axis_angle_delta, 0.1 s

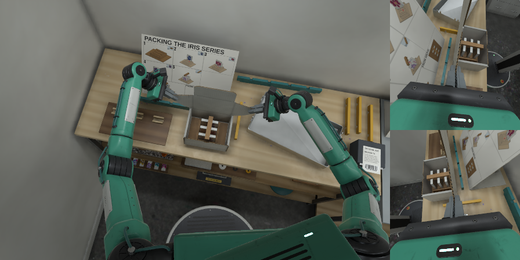R 614 -147 188, 16 69 -70, 97 -23 0, 2. L 688 172 186, -16 -69 -71, -97 22 0, 2. Base. Camera 163 126 1270, 33 -3 -94, -4 -100 2

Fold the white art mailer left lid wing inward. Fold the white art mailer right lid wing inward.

right position: -0.4 0.2 0.0; rotation: 0.00 -0.11 -0.99 4.0; gripper: 0.0
left position: -0.5 0.0 0.0; rotation: 0.00 0.02 1.00 3.5; gripper: 0.0
base: 0.0 0.0 0.0
